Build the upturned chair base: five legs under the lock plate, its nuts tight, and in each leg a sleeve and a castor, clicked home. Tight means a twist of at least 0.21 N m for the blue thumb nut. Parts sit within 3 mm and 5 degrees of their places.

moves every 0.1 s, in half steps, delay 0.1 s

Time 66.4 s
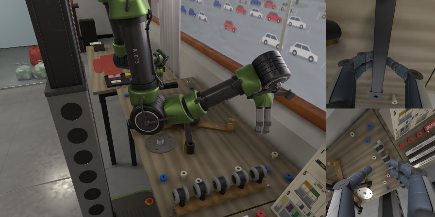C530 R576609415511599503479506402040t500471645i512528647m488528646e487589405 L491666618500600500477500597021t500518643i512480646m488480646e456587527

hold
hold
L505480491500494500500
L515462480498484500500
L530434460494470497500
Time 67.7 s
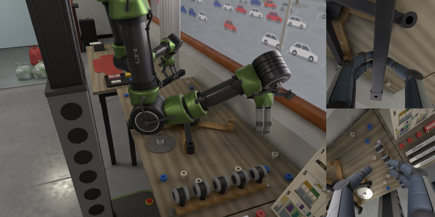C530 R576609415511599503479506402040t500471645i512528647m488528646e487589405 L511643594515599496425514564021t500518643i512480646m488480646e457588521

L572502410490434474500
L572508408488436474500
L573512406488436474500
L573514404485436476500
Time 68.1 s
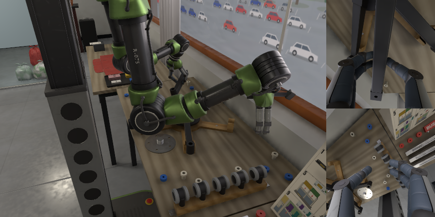C530 R576609415511599503479506402040t500471645i512528647m488528646e487589405 L524643579530595501409529530021t500518643i512480646m488480646e457588518

L575516400485434478500
L576516398483434481500
L578514396482434485500
L578510398479434491500
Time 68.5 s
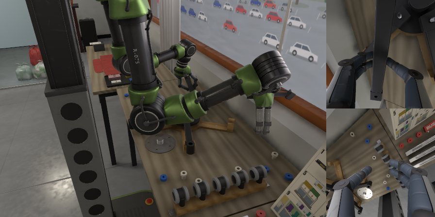C530 R576609415511599503479506402040t500471645i512528647m488528646e487589405 L538645563541591508410542492021t500518643i512480646m488480646e456588516

L577506400479432495500
L575500404477434503500
L569496405476434509500
L562492408476436515500
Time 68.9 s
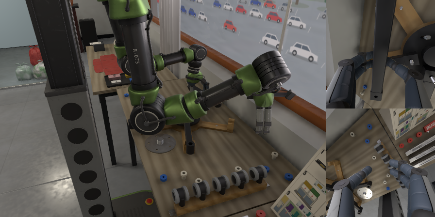C530 R576609415511599503479506402040t500471645i512528647m488528646e487589405 L551647546540591515422542453021t500518643i512480646m488480646e462588516

L552490411475438519500
L541490413474440524500
L533492416476442527500
L524498421478446529500
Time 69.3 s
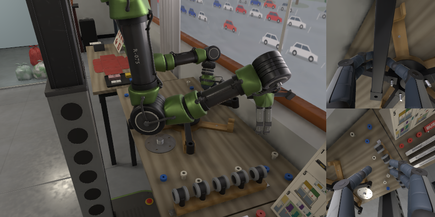C530 R576609415511599503479506402040t500471645i512528647m488528646e487589405 L561646531524596514443526422021t500518643i512480646m488480646e474585517

L516508430481452530500t500470485
L509520453487466522500
L504528474
L499524492495492503500
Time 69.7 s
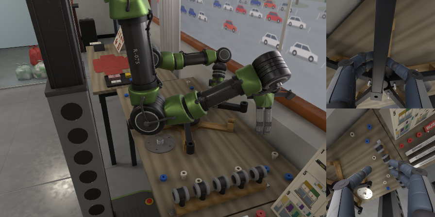C530 R576609415511599503479506402040t500471645i512528647m488528646e487589405 L565647518504600508465508407021t500518644i512480646m488480646e484581517

L498512498498498500500
hold
hold
hold
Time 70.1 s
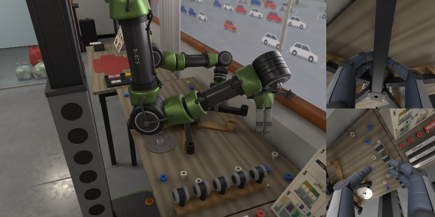C530 R576609415511599503479506402040t500471645i512528647m488528646e487589405 L565651517502600506468506405021t500518644i512480646m488480646e485581517

L496496501498500498500
L496496501496500497500
hold
hold
L498496502498500500500
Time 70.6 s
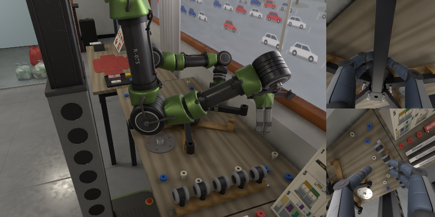C530 R576609415511599504479506402040t500471645i512528647m488528646e487589405 L564651517502600505468505405021t500518644i512480646m488480646e484581517

hold
hold
L498498500
L498500500
L498502500t500470486i500530485m500529485
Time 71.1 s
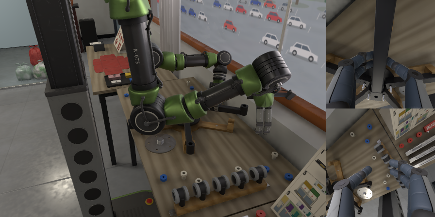C530 R576609415511599504479506402040t500471645i512528647m488528646e487589405 L564651517502600504468504405021t500518644i512480646m488480646e484581517

L498506500
L496514499
L496518499
L496522499t500468484i500528487m500527487
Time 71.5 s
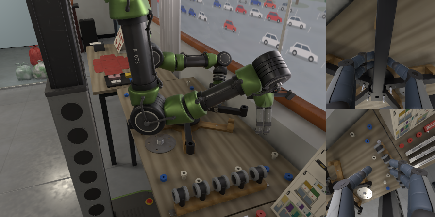C530 R576609415511599503479506402040t500471645i512528647m488528646e487589405 L564652517502600504468504405021t500520645i512481646m488481645e484581517

L498516500
L498510500
hold
hold
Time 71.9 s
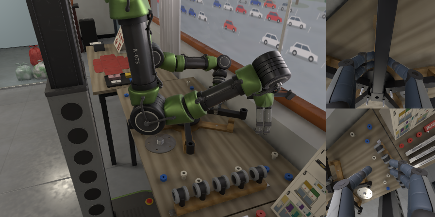C530 R576609415511599503479506402040t500471645i512528647m488528646e487589405 L564656517502600504468504405021t500520645i512481646m488481645e485581517

hold
L498500502492500499500
L497506504486500500500
L497516504
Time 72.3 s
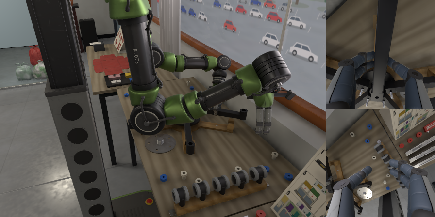C530 R576609415511599504479506402040t500471645i512528647m488528646e487589405 L564656517502600502468502405021t500520645i512481646m488481645e485581517

L498528502
L498536502
L500538500
L498538500
